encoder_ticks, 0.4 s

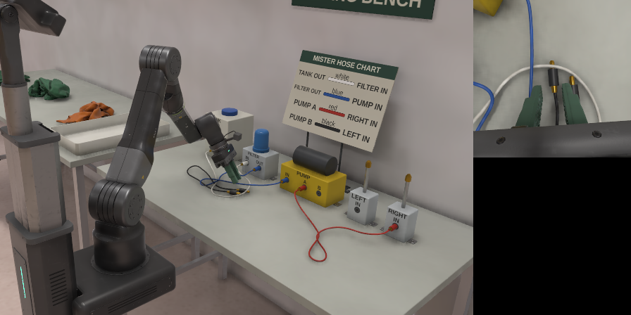R joints -27 44 90 -39 52 115, 598 98 52, 25 -43 -87, -87 -49 0, 24. Torso joints 399. Base. Camera -524 -1097 774, 64 68 -36, 74 -67 3
1736,2551,3070,1599,2638,3353,24,399,0,0,2048

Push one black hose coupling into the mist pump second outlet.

1760,2587,3076,1575,2593,3362,24,399,0,0,2048
